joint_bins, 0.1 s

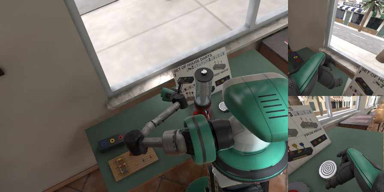R joints -3 21 -34 87 -40 -44 133, 457 -161 843, 55 38 -74, 58 -82 1, 65, tips 15 -8 124, 15 101 125, 6 43 75, -10 40 66, -22 39 59. L joints 39 62 -63 127 2 -79 149, 497 226 1126, 69 -33 -65, -43 -90 0, 31, tips 15 -15 124, 15 -78 125, 6 -44 74, -10 -40 66, -21 -39 59. Torso joints 460. Base. Camera -445 357 2325, 61 2 -79, -16 -97 -15

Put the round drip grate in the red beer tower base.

134 123 127 115 124 134 131 169 128 128 128 128 129 128 128 128 128 128 128 128 128 128 128 128 128 128 128 128 128 128 82 128 128 128 128 128 128 128 128 128 128 128 128 128 128 128 128 128 128 128
